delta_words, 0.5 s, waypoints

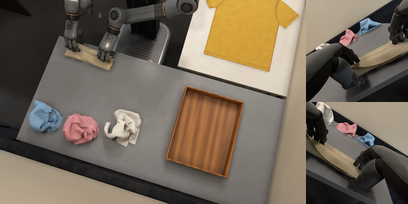R -399 1137 546, 8 94 -34, -29 -31 -91, 39, tips 16 19 124, 26 74 125, 6 74 125, -15 75 121. L -266 1138 496, -26 94 -24, 29 31 90, 39, tips 16 -19 124, 26 -75 125, 6 -74 125, -15 -75 121. Base. Camera 1165, 0 98 20, 100 0 0

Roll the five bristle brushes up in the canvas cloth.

R right 0 tipaway 0 close 1t500500499i500500500m500500499r500500500 L right 0t500500500i500500500r500500500 B500500500
